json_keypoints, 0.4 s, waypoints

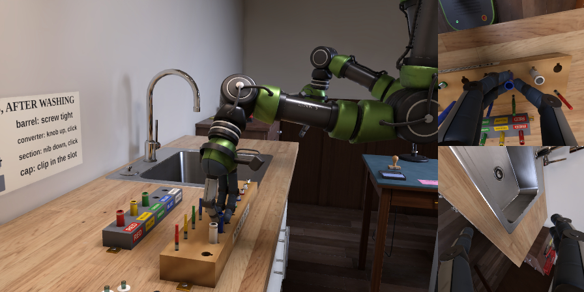R 393 -338 201, 67 -27 -70, 64 -26 72, 126, tips 0 -75 146, 12 74 147, -12 74 147. L 452 357 84, 0 0 -100, 20 98 0, 5, tips 0 12 145, 12 -10 147, -12 -11 147. Base. Camera 260 1032 365, 27 -94 -20, -96 -28 2
{"right": {"points": [312.8, -305.9, 284.6, 345.6, -318.7, 148.6, 439.7, -357.4, 253.4], "thumb": [0.0, -74.9, 145.6], "index": [11.5, 73.7, 146.7], "middle": [-11.5, 73.7, 146.7]}, "left": {"points": [452.1, 357.5, 204.4, 454.5, 369.3, 84.4, 449.5, 344.8, 84.5], "thumb": [0.0, 11.8, 145.5], "index": [11.5, -10.0, 147.2], "middle": [-11.5, -10.6, 146.9]}, "base": [0.0, 0.0, 0.000]}

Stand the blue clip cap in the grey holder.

{"right": {"points": [312.7, -305.9, 284.6, 345.7, -318.8, 148.6, 439.7, -357.4, 253.6], "index": [11.5, 73.6, 146.8], "middle": [-11.5, 73.6, 146.8]}, "left": {"points": [457.7, 350.8, 259.8, 462.0, 359.5, 139.8, 458.0, 339.9, 139.9], "thumb": [0.0, 5.0, 143.4], "index": [11.5, -3.5, 145.0], "middle": [-11.5, -5.5, 145.0]}, "base": [0.1, 0.0, 0.000]}
